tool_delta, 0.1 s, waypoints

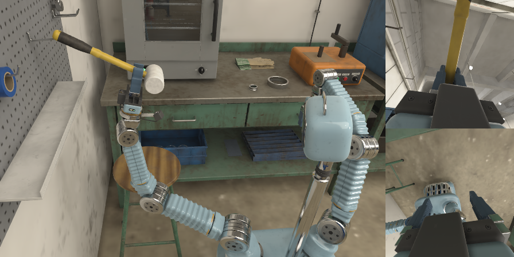R 571 731 1179, 0 100 0, 99 0 12, 94. L -144 358 833, 21 -98 2, 11 0 -99, 23. Camera 1571, 2 55 83, 100 -4 0

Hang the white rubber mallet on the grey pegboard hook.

R500501500500500500500 L505500488501501500477
